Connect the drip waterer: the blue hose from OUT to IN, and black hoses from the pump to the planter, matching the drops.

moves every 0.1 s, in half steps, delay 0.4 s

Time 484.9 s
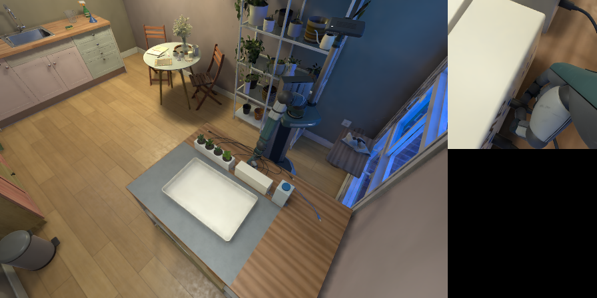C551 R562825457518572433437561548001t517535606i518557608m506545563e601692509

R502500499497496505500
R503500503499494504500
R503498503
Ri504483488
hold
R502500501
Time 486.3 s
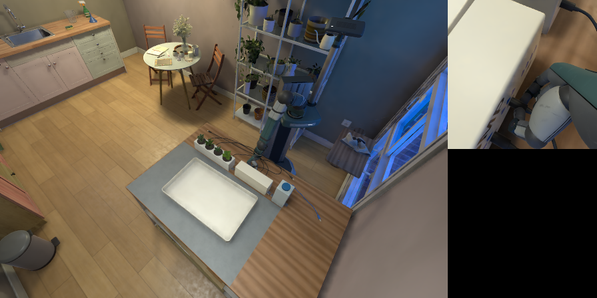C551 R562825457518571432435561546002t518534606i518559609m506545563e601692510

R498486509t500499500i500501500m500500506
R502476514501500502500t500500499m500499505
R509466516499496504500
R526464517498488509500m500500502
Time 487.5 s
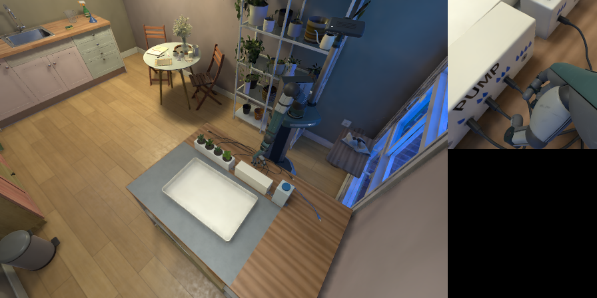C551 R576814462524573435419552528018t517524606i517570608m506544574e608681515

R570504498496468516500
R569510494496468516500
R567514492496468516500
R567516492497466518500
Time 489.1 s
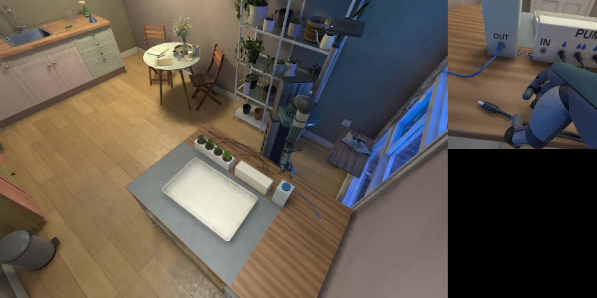C551 R630824461535584458421503439018t517524606i517570608m506544574e629693493

hold
R505506482502496501500t500502500i500498499
R509514466506490505500t500506499i501494498m500500498
R511520455506488507500t499502499i500497499m499500500
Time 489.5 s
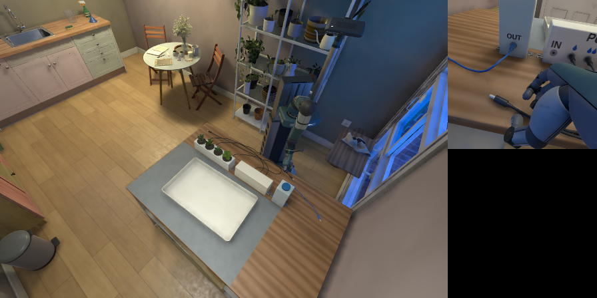C551 R634825460535584459424500435018t517524606i517570608m506544574e632695491

R509524453506488507500t500507498i501494498m500500498
R507526469503492503500t500499500i500499500m500500501
R504528486t501503499i501495499m500500498
R501522496t500497502i499503502m500500502
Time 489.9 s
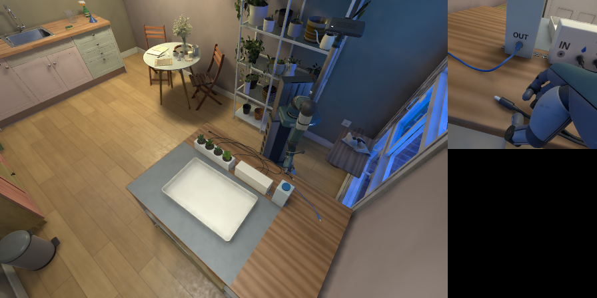C551 R635827456535586463427500431013t517527606i518566607m506544573e633695490

R498516501500500500500
Rm500500502
hold
hold
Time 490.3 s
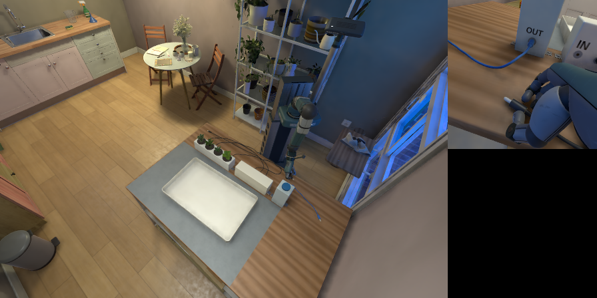C551 R636833450535587466431500428009t518529605i518563606m506544572e635700487

Rt500504501i501496501
hold
R500504500i501495500
Rt499503500i500495500
Ri500495500
Rt499498500i500495500
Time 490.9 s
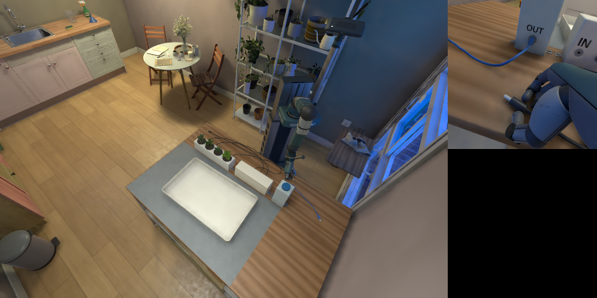C551 R636833450535587466431500428010t518529606i518565608m506543574e634701487

Rt499498500i500499500
Rt499501499i500499499m500500499
Rt500503499i500499499m500500497
Ri500498499
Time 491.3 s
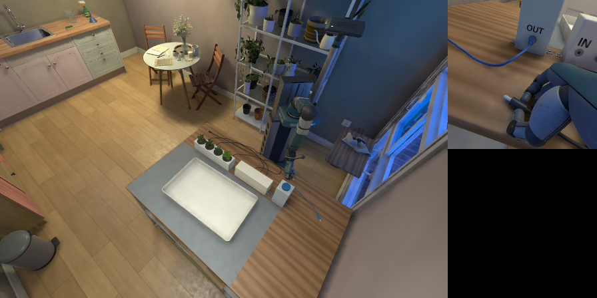C551 R636833450535587466431500428004t518532607i518559608m506543574e634701487

Rm500500497
Rt500502500m500500497
hold
Rt500504499i501495499m500500497
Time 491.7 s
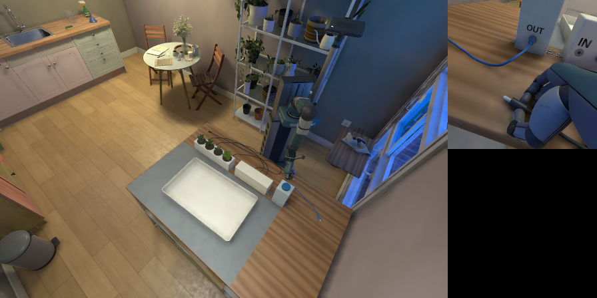C551 R636834450535587466431500428003t518532606i518558607m506544572e634701487

Rt500507497i501492497m500500497
Rm500500497
Rt500508496i501491496m500500497
Rm500500497
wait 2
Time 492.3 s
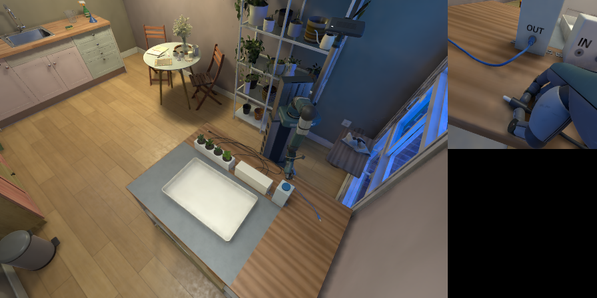C551 R636834450535587466431500428002t518533606i518558607m506544568e634701486

Rm500501499
hold
R501500502t501509496i502490495m500501499
R501492502
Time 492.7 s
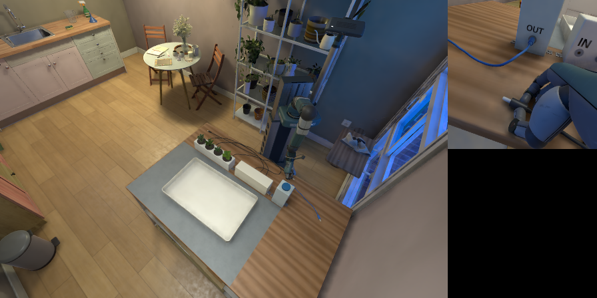C551 R636834450535587466431499428001t518534606i518557608m506544564e634701486

R498478501t501508496i502491495
R493460498499504498500t501505498i501494497
R481442491500510494500t501503499i501495498
R469428486499516490500
R459418483498522488500i501495497
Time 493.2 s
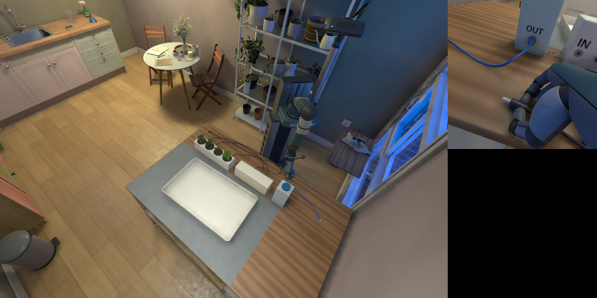C551 R636832450535587466431500428001t518534606i518557608m506545563e634701487

R452414481498524486500t500504498
R450414480498526486500
R448414480496526487500
R446426487498526486500
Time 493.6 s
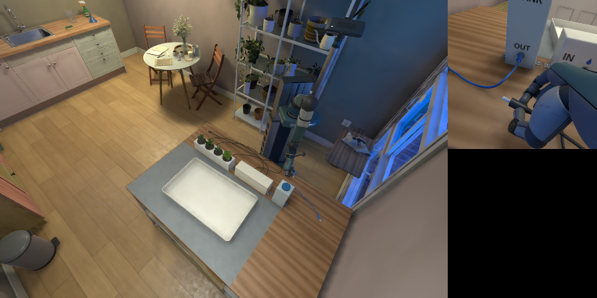C551 R631819448536585462425503434002t518534606i519557608m506545563e634689494

R445444498499528484500
R442464507499530484500
R439480514501530483500
R437490521503532482500
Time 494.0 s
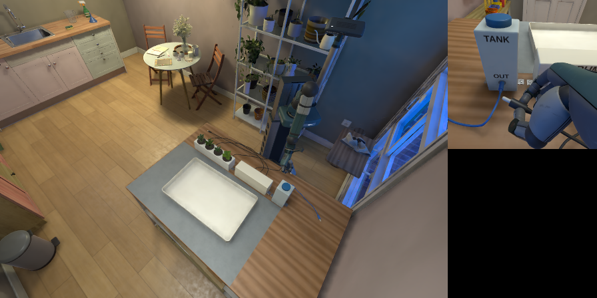C551 R621801443537580454414511449002t518534606i518557608m506545563e633675509

R438492523501532483500
R436492523501532483500
R436492523501532483500
R436492523501532483500
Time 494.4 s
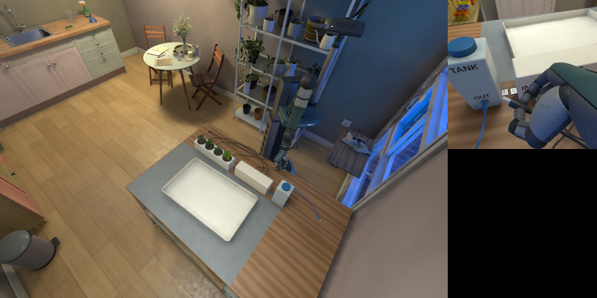C551 R609794445536576446408522469002t518534606i518557608m506545563e631669517

R436492523501532483500
R437498525501532483500
R440508531502532485500
R440524537506532484500
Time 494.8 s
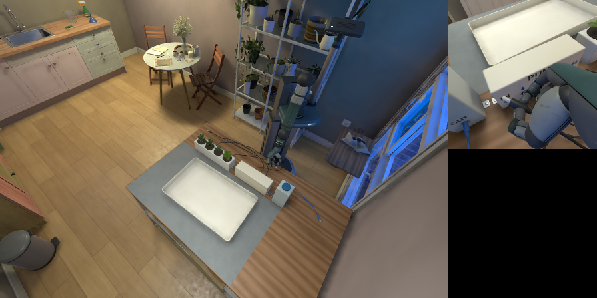C551 R596792449532572438407535492002t518534606i518557608m506545563e627668521

R442540543507532483500
R443550546509530483500
R444556548509530483500i501494497
R444558550509530483500
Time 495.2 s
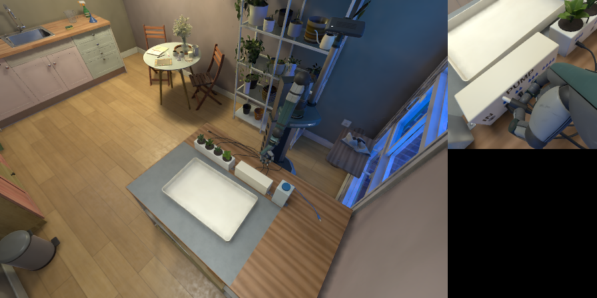C551 R583792454525569432412546514002t518534606i518557608m506545563e623668524

R444560548509530483500
R445564546508526485500t501505498i501493496
R448570541505522490500t501504499i501494497
R455566532503516495500t501505498i501493496
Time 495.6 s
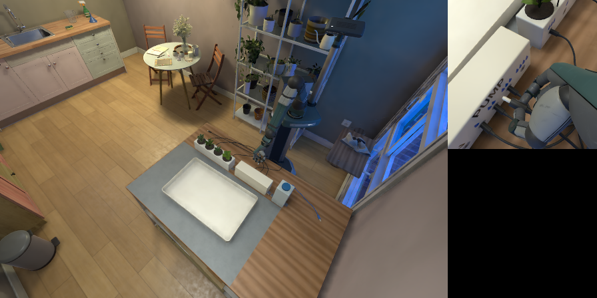C551 R571803464519570431425556536002t518534606i518557608m506545563e614673522

R466554521501510498500t501507497i502492495
R479536513t501508496i502491495
Rt501507497i501492496
R497502505t501504498i501495497
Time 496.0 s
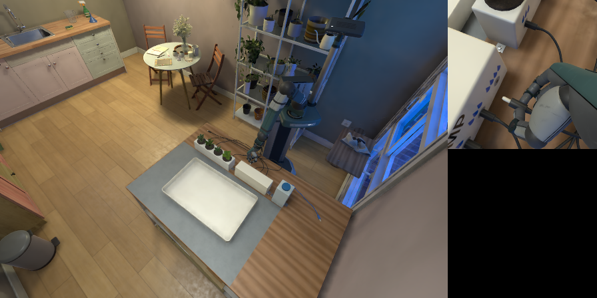C551 R560818472513572432439560552002t518534606i518557608m506545563e603682519

Rt501504499i501495497
hold
hold
R500500500
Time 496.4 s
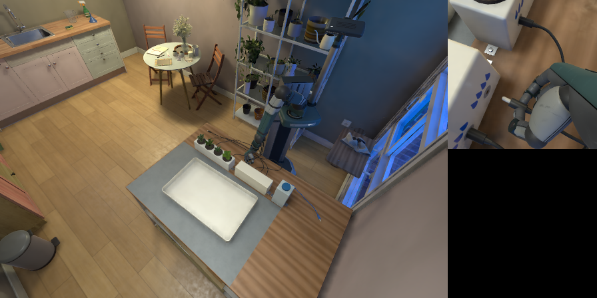C551 R557824474512572432441560554002t518534606i518557608m506545563e597688518

hold
R494502495499494504500
R489504491500486508500
R485506486500486508500
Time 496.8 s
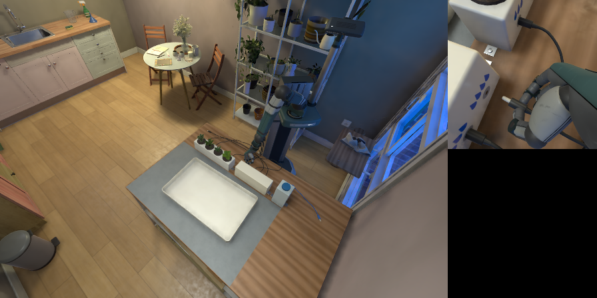C551 R557824474512572432441560554002t518533607i519557608m506545563e597688518

R484504482500488508500
R487502483
R490500486
R491500490
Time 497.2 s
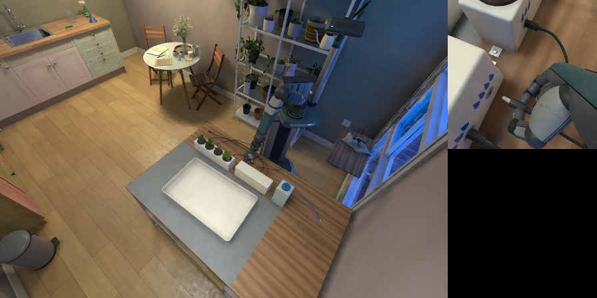C551 R555824473513573433435558550002t518533607i519557608m506545563e596689517

R493500492
R494500493
R496500495500500500500
hold
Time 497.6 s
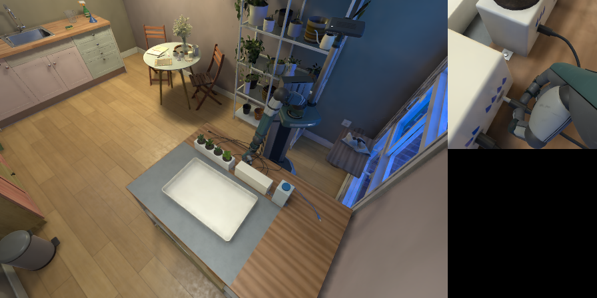C551 R552825470514573433432556547002t518533607i519557608m506545563e595691516

Rt501505498
R499500498t501506497i501493496
Rt501507497i501492496
Rt502510495i502490494
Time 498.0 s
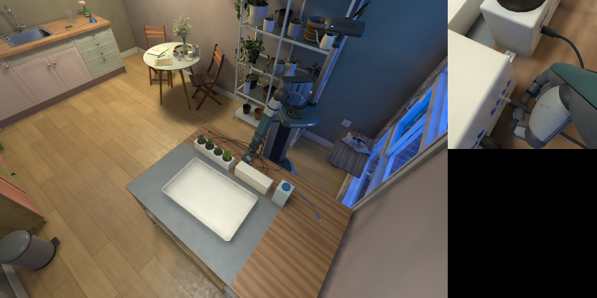C551 R551825468514573433432556547002t518533607i519557608m506545563e595692516

Rt502515492i503486491
Rt502516491i503485490
Rt502516492i503484490
Rt502514494i503485491
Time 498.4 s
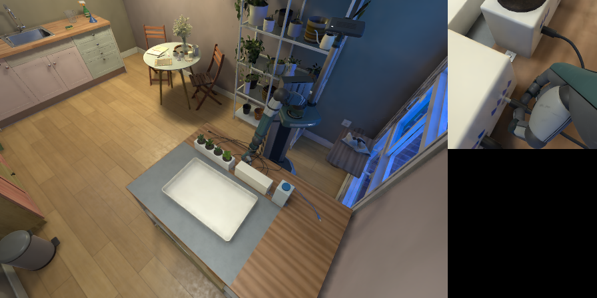C551 R551825468514573433432556547002t518534606i518557608m506545563e595692516

Rt502515492i503483489
hold
Rt502512495i503487492m500501499
R499500496t501510496i502488493
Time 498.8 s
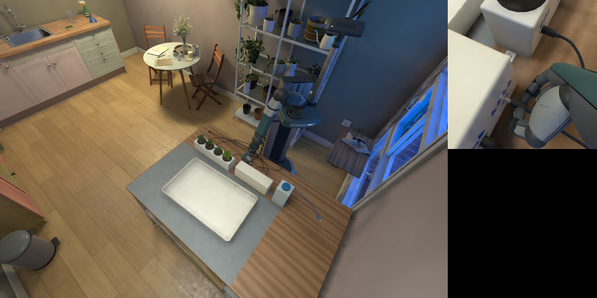C551 R551825468514573433432556547001t519535606i519557608m506545563e595692516

R498498494t501509497i502489494
R496498493t501507497i501490494
R495496491t501508496i498486490m500499500
R495498491500500500500t502508497i501489493
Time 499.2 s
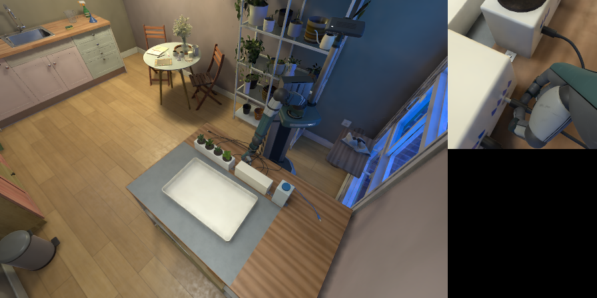C551 R551825468514573433432556547001t519535606i518557608m506545562e595692516

R493498492499502498500t502507497i502490494
R493500492t502509496i503489493
R493500492499502498500t502511495i503487492
R493498490499502498500t501512495i501485490
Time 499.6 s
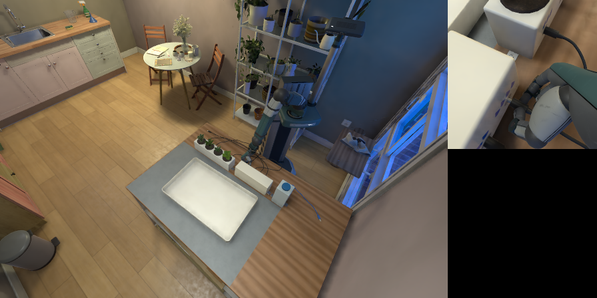C551 R551825467514573433432556547002t518534606i518557608m506545562e595692516

R492494488499502498500t502513494i500482487
Rt502515493
R496498495t503515493
R496498495500500500500
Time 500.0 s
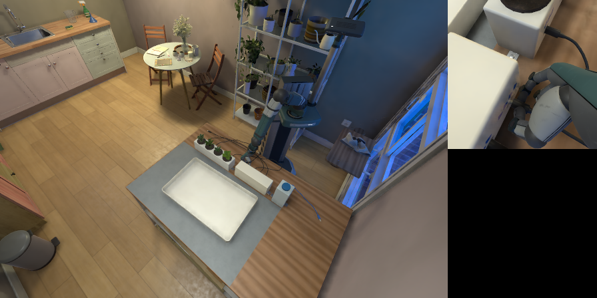C551 R550825466514573433434557549001t519535606i520558609m506545562e595693515

hold
hold
R499500498501498502500t502508497i502491495
R500500500t500500499i500499500
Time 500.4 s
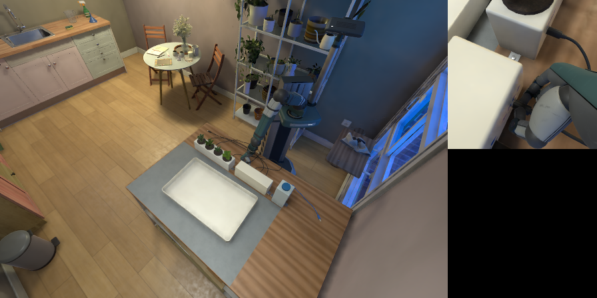C551 R549825465514573433435558549001t518535606i518557608m506545562e595693515

R500500500501498502500t500498500i500502500
R500500500t500496501i500504500
R503502503500500500500t500493501i499508499m500499503
R506502507501502498500t499492501i499508498m500499506
R509502508501504496500t499497500i499505499
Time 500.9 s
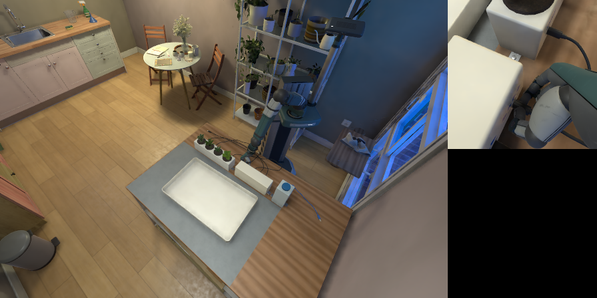C551 R549825465514573433434558549001t518535606i518558609m506545562e595693515

R507500508i500501500m500500506
R504500505499502498500t500502500m500500506
Rm500500506
Ri500499500
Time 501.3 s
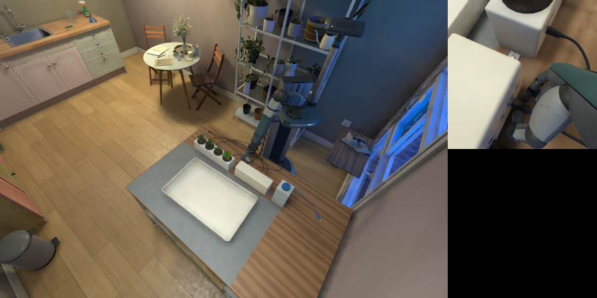C551 R550825466514573433435558549011t518528607i518565608m506544565e595693515

R500500500500500500500
hold
hold
R502500501
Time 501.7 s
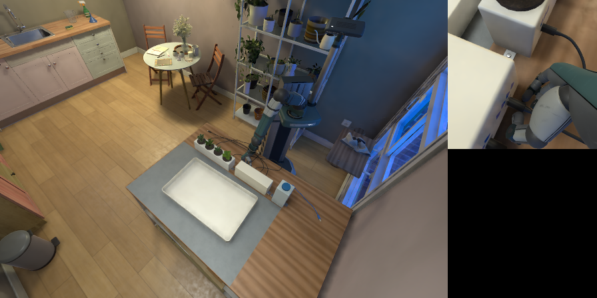C551 R551825467514573433436558550012t517528607i518566608m506544572e595692515

hold
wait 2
Rt500504500i500495500
hold
Ri500495500
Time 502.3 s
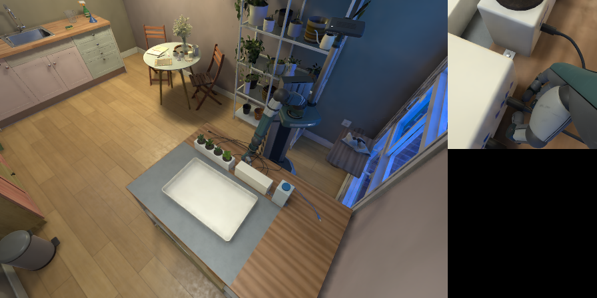C551 R551825467514573433436558550011t517528607i518566608m506544574e595692515

Rt500503500i500495500
Ri500495500
Rt500502500i500495500
Rt501501498i501497498
Rt501508495i502492494m500500497
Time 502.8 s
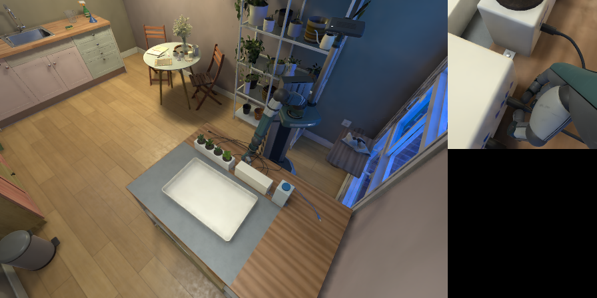C551 R551825467514573433436558551005t517532607i518561608m506544574e595692515

Rt502514491i503487490
Rt502515492i503486491m500500497
Rt502515492i503485491m500500497
Ri503485492m500500497
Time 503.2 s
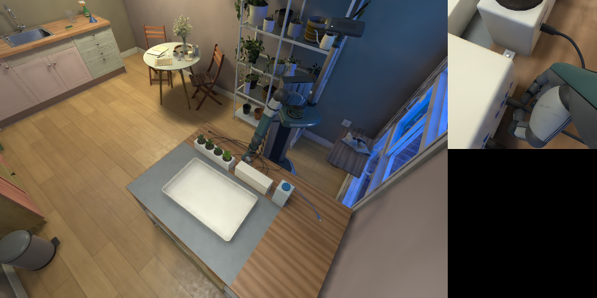C551 R551825467514573433437558551003t518533607i518558608m506544574e595692515

R500500500m500500497
Rm500500497
hold
Ri503485491m500500497
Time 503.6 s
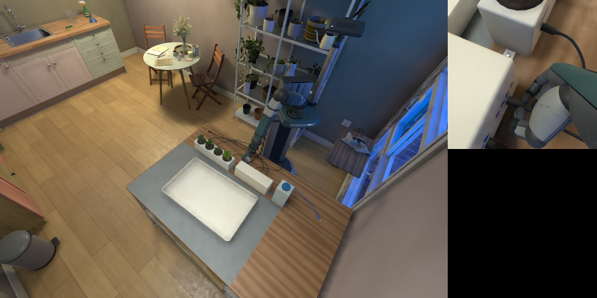C551 R551825467514573433437558551001t518535605i519557607m507544570e595692515

R499498498
Rm500500497
R496498495
R496498493
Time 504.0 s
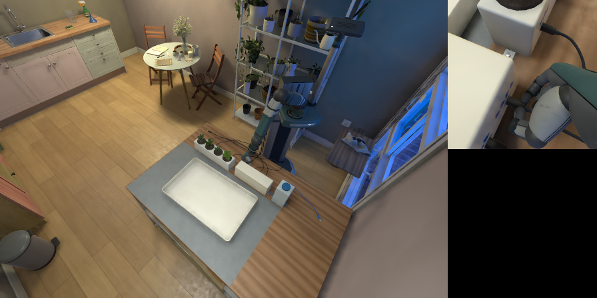C551 R551825467514573433436558551001t518535605i519557607m507544567e595692515

R493500492m500501499
R493500492
R493496492
R493496490
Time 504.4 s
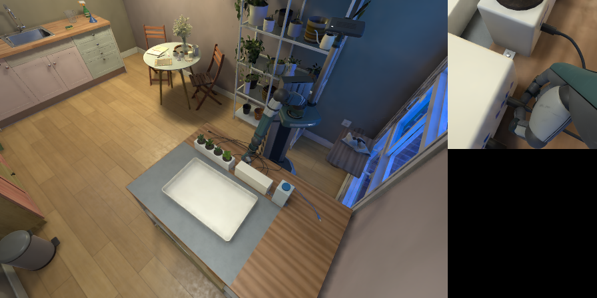C551 R551825467514573433437559551000t518535605i519557607m507544563e595692515

R490496488
R490498488
hold
hold
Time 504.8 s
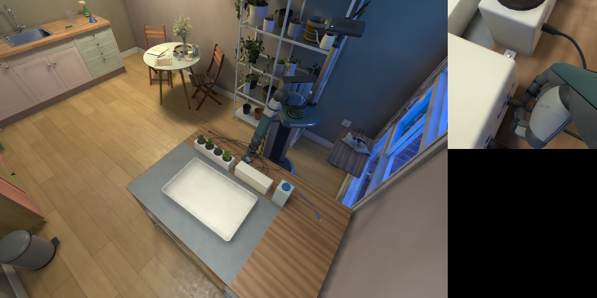C551 R551825467514573433437559551001t517535605i519557607m507545563e595693515

hold
R491496490
R494496493
R499498498
R502498501
R503498503
R503498503
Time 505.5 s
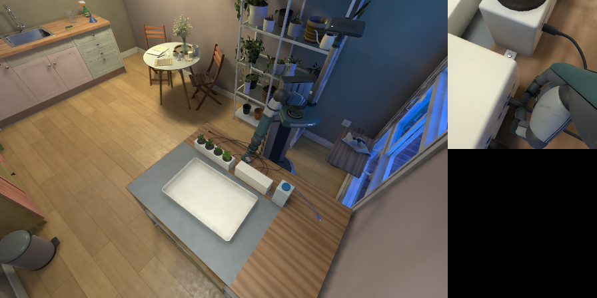C551 R551825467514573433437559551001t517535605i519557607m507545563e595693515

hold
R503500503
hold
Rt501511495i502488493
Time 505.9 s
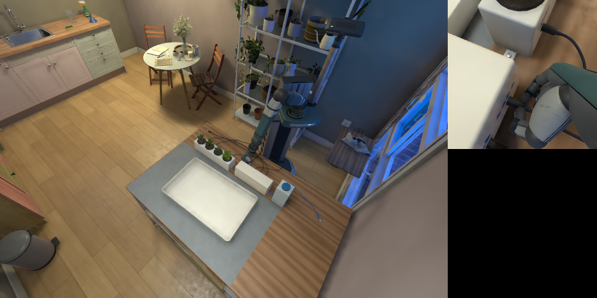C551 R551825467514573433437559551001t518535605i519557608m507545563e595692515

R500500500t500504499i500495498
R499500498t500499500i500501500
R499500498t500497500i500503500
Rt500495500i500505499
R499500498t499484500i499518499m500499505
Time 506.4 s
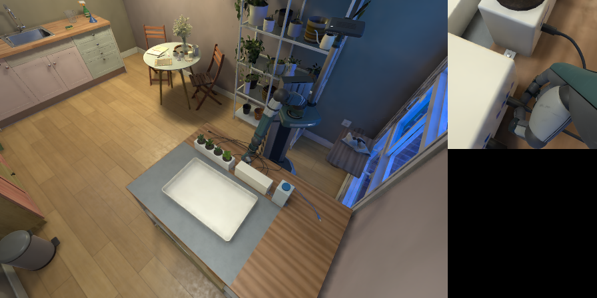C551 R551825467514573433436558550001t518535605i519557608m507545563e595692515

R500498500t498485501i498518499m500499506
R499492504t499490501i498512500m500500507
R498484509t499496500m500500506
R502474514501498502500m500500505
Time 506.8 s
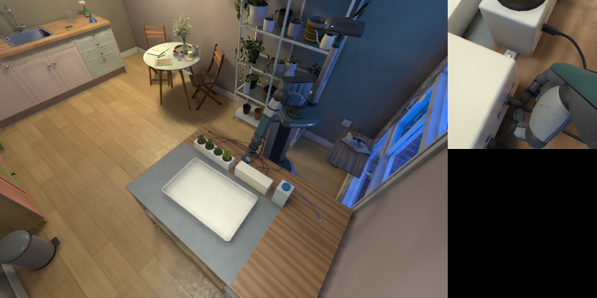C551 R551825467514573433436558550006t518532606i518560608m507545563e595692515

R509466516501494504500i500499500m500499504
R521462515502486506500
R531466507505476509500
R540476494505468511500
